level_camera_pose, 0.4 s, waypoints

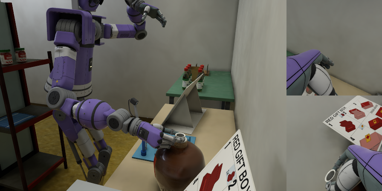R 116 361 658, 93 29 21, 22 0 -98, 15, tips 17 26 124, 17 68 125, 6 45 62, -10 43 56. L 57 -36 1190, 7 63 -78, -98 -11 -18, 96, tips 15 12 123, 21 -106 124, 4 -106 125, -13 -107 122. Base. Camera 572, 0 30 95, 100 1 0
R529590414593529521522500402015t500500500i500500500m500500500r500500500 L514491547507563422402489482096t500500500i500500500m500500500r500500500 B500500500

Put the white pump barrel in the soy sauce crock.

R529590414593529521522500402021t500496500i500504500
